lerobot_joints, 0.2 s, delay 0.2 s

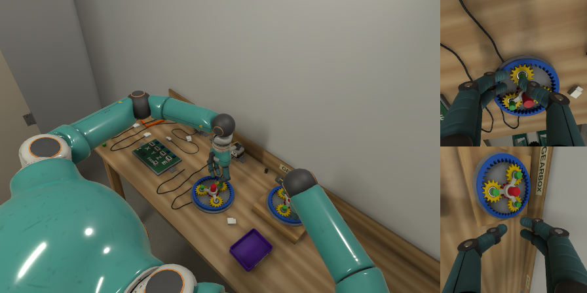R joints 111 92 -71 123 74 -74 61, 555 -286 144, 55 -5 -84, 84 3 55, 21, tips 0 -19 146, 12 19 146, -12 19 147. L joints 110 40 -67 92 -92 94 -30, 511 13 50, 1 -2 -100, -27 -96 2, 18, tips 0 17 144, 12 -19 147, -12 -19 147. Torso joints 366. Base. Camera 11 -365 782, 58 45 -68, 67 -73 9
{"right_j1.pos": 110.7, "right_j2.pos": 91.8, "right_j3.pos": -70.9, "right_j4.pos": 123.1, "right_j5.pos": 73.7, "right_j6.pos": -74.4, "right_j7.pos": 61.1, "right_grip.pos": 17, "right_thumb_x.pos": 0.0, "right_thumb_y.pos": -19.4, "right_thumb_z.pos": 145.6, "right_index_x.pos": 11.5, "right_index_y.pos": 18.5, "right_index_z.pos": 146.4, "right_middle_x.pos": -11.5, "right_middle_y.pos": 18.6, "right_middle_z.pos": 146.7, "left_j1.pos": 109.8, "left_j2.pos": 40.3, "left_j3.pos": -66.6, "left_j4.pos": 92.2, "left_j5.pos": -92.3, "left_j6.pos": 94.4, "left_j7.pos": -30.2, "left_grip.pos": 14, "left_thumb_x.pos": 0.0, "left_thumb_y.pos": 16.6, "left_thumb_z.pos": 143.7, "left_index_x.pos": 11.5, "left_index_y.pos": -18.8, "left_index_z.pos": 146.7, "left_middle_x.pos": -11.5, "left_middle_y.pos": -18.5, "left_middle_z.pos": 146.6, "t1.pos": 365.9, "forward.pos": 0.0, "left.pos": 0.0, "turn_left.pos": 0.0}

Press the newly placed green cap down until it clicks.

{"right_j1.pos": 110.8, "right_j2.pos": 91.9, "right_j3.pos": -70.9, "right_j4.pos": 123.1, "right_j5.pos": 73.8, "right_j6.pos": -74.5, "right_j7.pos": 61.0, "right_grip.pos": 16, "right_thumb_x.pos": 0.0, "right_thumb_y.pos": -20.2, "right_thumb_z.pos": 145.3, "right_index_x.pos": 11.5, "right_index_y.pos": 18.7, "right_index_z.pos": 146.7, "right_middle_x.pos": -11.5, "right_middle_y.pos": 18.7, "right_middle_z.pos": 146.7, "left_j1.pos": 111.0, "left_j2.pos": 40.1, "left_j3.pos": -66.8, "left_j4.pos": 92.0, "left_j5.pos": -91.7, "left_j6.pos": 96.1, "left_j7.pos": -29.7, "left_grip.pos": 26, "left_thumb_x.pos": 0.0, "left_thumb_y.pos": 30.6, "left_thumb_z.pos": 148.4, "left_index_x.pos": 11.5, "left_index_y.pos": -20.7, "left_index_z.pos": 146.7, "left_middle_x.pos": -11.5, "left_middle_y.pos": -20.3, "left_middle_z.pos": 146.6, "t1.pos": 365.5, "forward.pos": 0.0, "left.pos": 0.0, "turn_left.pos": 0.0}
